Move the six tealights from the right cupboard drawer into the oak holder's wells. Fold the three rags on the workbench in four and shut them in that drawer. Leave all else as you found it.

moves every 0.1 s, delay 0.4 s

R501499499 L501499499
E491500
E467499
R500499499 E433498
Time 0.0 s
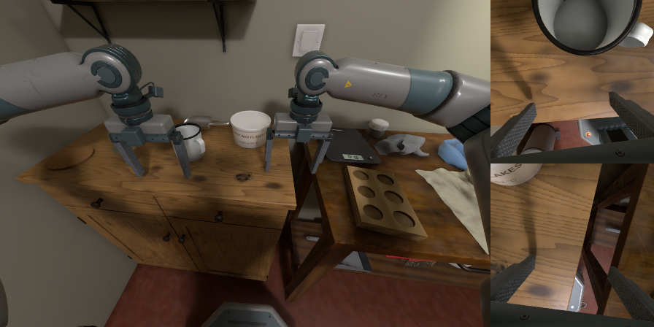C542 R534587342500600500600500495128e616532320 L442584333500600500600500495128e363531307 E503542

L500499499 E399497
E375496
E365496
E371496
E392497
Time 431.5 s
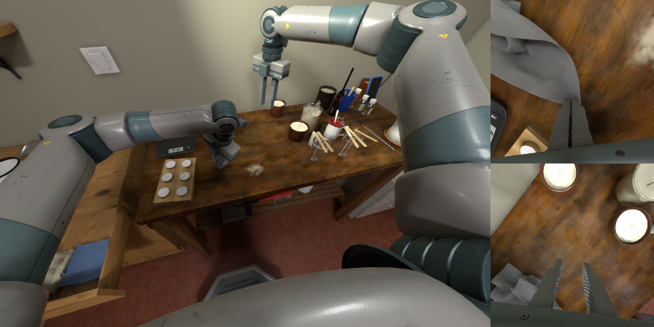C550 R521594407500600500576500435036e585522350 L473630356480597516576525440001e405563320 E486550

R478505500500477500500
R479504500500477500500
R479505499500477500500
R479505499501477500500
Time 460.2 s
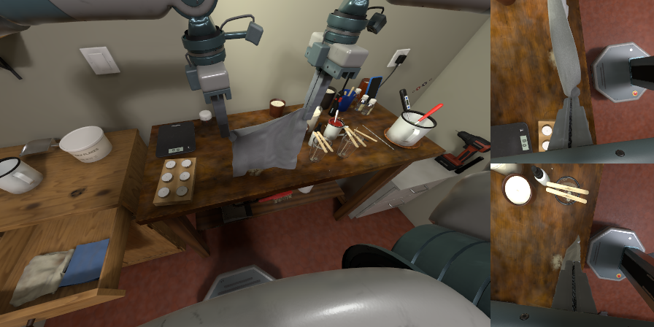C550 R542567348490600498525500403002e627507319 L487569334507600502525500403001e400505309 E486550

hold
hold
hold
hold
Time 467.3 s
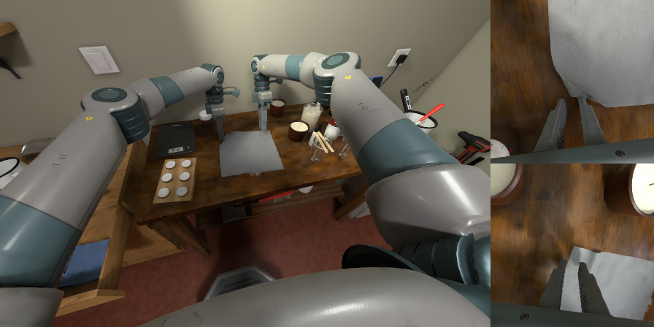C550 R522626411508596471524470408022e558544357 L472628398501600493525493403022e431551326 E486550

R514477459510500503500 L505477457503500500500
R516480453510500503503 L507479452503500500503
R515485453510500503500 L508484451
R513489456509500503503 L509489456501500500503
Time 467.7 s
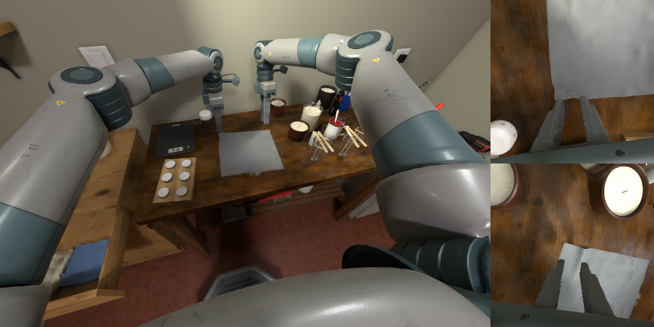C550 R523614408507597478524477406028e570533355 L472614394500600496525496403028e424540325 E486550

R511494461508500503500 L509495461e488492495
R510497466507500502500 L508498466e491494496
R506499476505500502500 L506499475e496496498
hold
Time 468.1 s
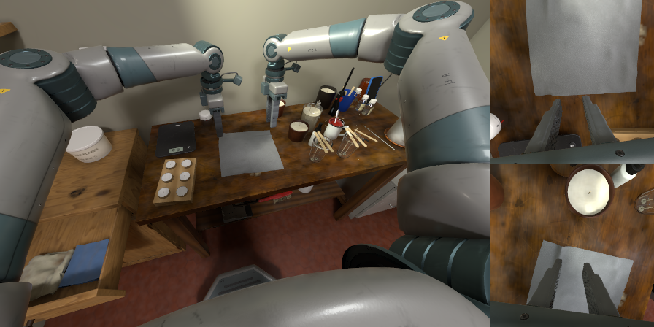C550 R529608394503599490525490404037e591522348 L474608380500600500525500403037e412533322 E486550

hold
hold
hold
R500499498
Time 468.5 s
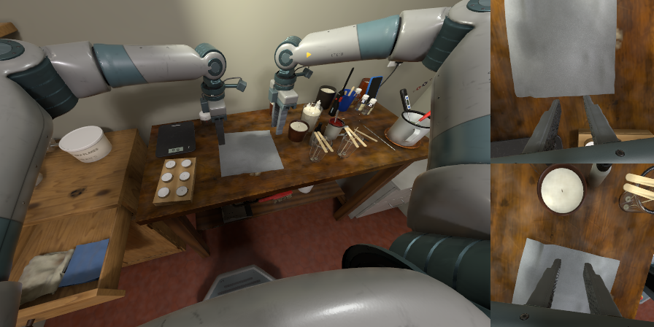C550 R532606383501600500525500403040e604519342 L477606369499600500525501403040e407530320 E486550

R500505498500501500500 L499505500500501500500
R499518499500503500500e493507506 L498518504500503500500
R497531500500504499500 L497532508500505500500
R496538501500505500500 L496540511500505500500
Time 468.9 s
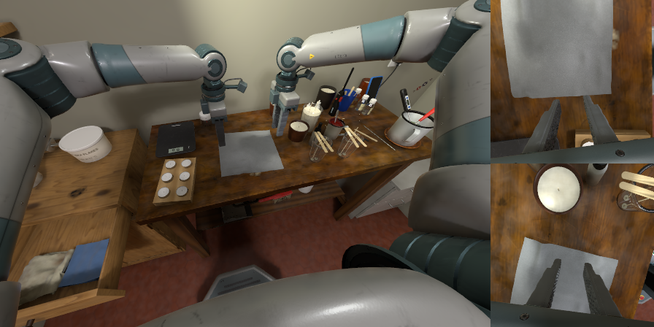C550 R532607382500600500525500403040e605519341 L477607368500600500525500403040e407529320 E486550

R496540500500505500500 L495541511500505500500
R497538500500506500500 L495538510500505500500
R497533499501505500500 L497533507501505500500e506521504
R498526499 L498526505
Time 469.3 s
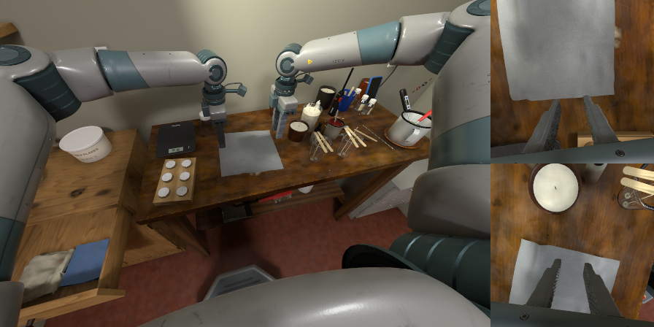C550 R532611382500600500523500403040e604520342 L477611369500600500523500403040e408533321 E486550

R499519499 L498519502
R499514499 L498513501
R499509499 L499509499
hold
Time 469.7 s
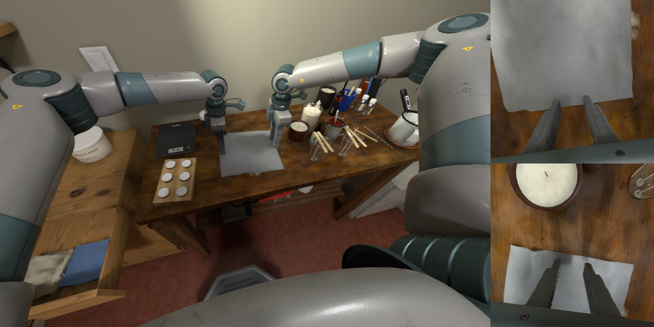C550 R531625382500600500517499401040e601527345 L476625373500600499517499401040e409542322 E486550

hold
hold
R500502499500500500494 L499503499500500500494
hold
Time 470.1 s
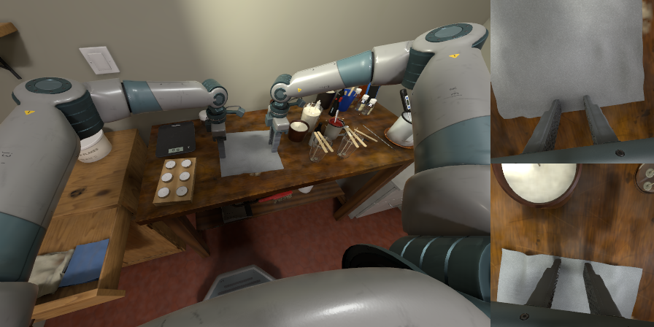C550 R531631382500600500516500401040e601530346 L475630374499600500515500401040e410545322 E486550

hold
hold
R500502499500500500495 L499503499500500500494
hold
